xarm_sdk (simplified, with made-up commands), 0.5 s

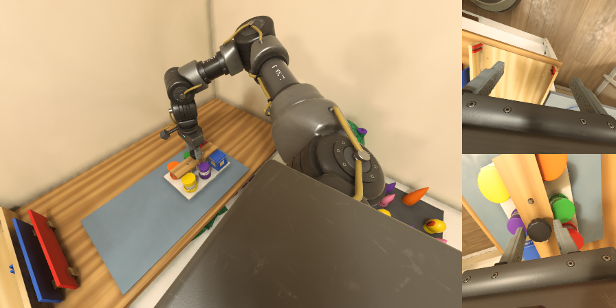R 501 -370 932, 0 0 -100, 98 -21 0, 47. L 334 476 1081, 0 0 -100, 0 100 0, 110. Base. Head -54 48. Camera 96 -64 1458, 39 -55 -74, -81 -58 0
right.set_servo_cartesian([500.6, -370.3, 932.3, 179.9, 0.0, 77.7])
right.set_gripper_position(363)
left.set_servo_cartesian([333.6, 475.9, 1080.5, -180.0, 0.0, 180.0])
left.set_gripper_position(850)
base.move(0.0, 0.0, 0.0)
head.move(-54.3, 47.7)

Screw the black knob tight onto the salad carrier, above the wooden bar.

right.set_servo_cartesian([500.8, -370.6, 931.9, 179.9, 0.1, 117.3])
left.set_servo_cartesian([333.6, 475.8, 1080.8, -180.0, 0.0, 180.0])
